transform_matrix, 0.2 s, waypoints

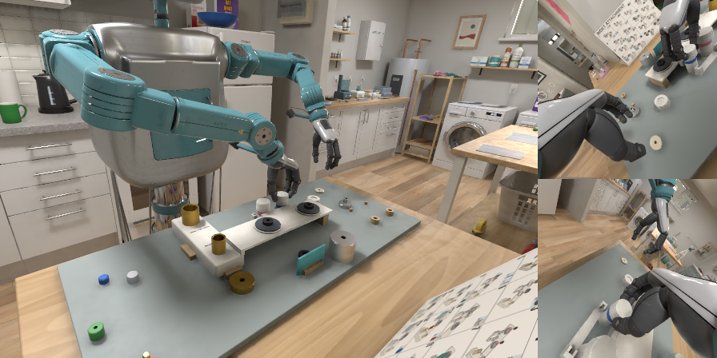R 430 109 90, 1 2 -100, 8 100 2, 30, tips 15 23 124, 24 68 125, 7 68 125. L 397 342 122, 2 0 -100, -97 26 -2, 52, tips 15 -13 124, 24 -80 125, 6 -80 126. Base. Camera 898 -439 436, -63 67 -39, 71 70 5
right matrix: -0.997 0.077 0.006 0.430 0.077 0.997 0.018 0.109 -0.004 0.018 -1.000 0.090; gripper: 0.030; thumb: 0.015 0.023 0.124; index: 0.024 0.068 0.125; middle: 0.007 0.068 0.125
left matrix: -0.258 -0.966 0.017 0.397 -0.966 0.258 -0.005 0.342 0.000 -0.018 -1.000 0.122; gripper: 0.052; thumb: 0.015 -0.013 0.124; index: 0.024 -0.080 0.125; middle: 0.006 -0.080 0.126
base: 0.000 0.000 0.000

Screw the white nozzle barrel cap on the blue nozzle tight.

right matrix: -0.933 0.360 0.007 0.429 0.360 0.933 0.021 0.109 0.001 0.022 -1.000 0.090; gripper: 0.015; thumb: 0.016 0.032 0.122; index: 0.023 0.064 0.124; middle: 0.007 0.064 0.123
left matrix: -0.258 -0.966 0.017 0.397 -0.966 0.258 -0.005 0.342 0.000 -0.017 -1.000 0.122; thumb: 0.016 -0.013 0.125
